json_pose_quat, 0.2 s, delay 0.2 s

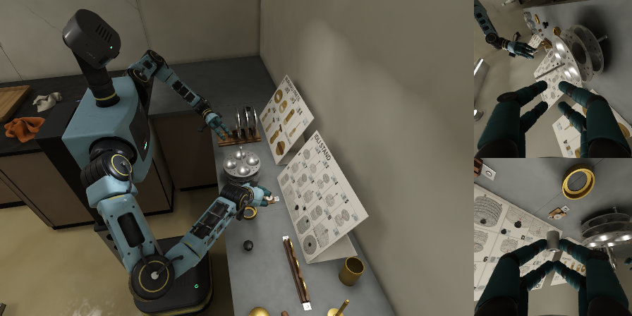R 493 -135 168, 49 53 -69, -73 68 0, 13, tips 19 -14 130, 19 15 131, -19 6 128, -19 -6 128. L 403 246 164, 44 -87 -21, 32 37 -87, 15, tips 18 15 131, 19 -16 131, -19 -15 131, -19 16 131. Base. Camera 349 -734 945, 8 72 -69, 99 -15 -5
{"right": {"position": [0.493, -0.135, 0.168], "rotation": [0.361, -0.365, 0.844, 0.156], "gripper": 0.013, "thumb": [0.019, -0.014, 0.130], "index": [0.019, 0.015, 0.131], "middle": [-0.019, 0.006, 0.128], "ring": [-0.019, -0.006, 0.128]}, "left": {"position": [0.403, 0.246, 0.164], "rotation": [0.285, -0.002, 0.776, -0.562], "gripper": 0.015, "thumb": [0.018, 0.015, 0.131], "index": [0.019, -0.016, 0.131], "middle": [-0.019, -0.015, 0.131], "ring": [-0.019, 0.016, 0.131]}, "base": [0.000, 0.000, 0.000]}

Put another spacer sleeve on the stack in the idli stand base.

{"right": {"position": [0.481, -0.024, 0.209], "rotation": [0.338, -0.478, 0.785, 0.204], "gripper": 0.000, "thumb": [0.019, -0.005, 0.127], "index": [0.019, 0.000, 0.124], "middle": [-0.019, 0.000, 0.125], "ring": [-0.019, 0.001, 0.125]}, "left": {"position": [0.423, 0.273, 0.196], "rotation": [0.245, 0.151, 0.815, -0.502]}}
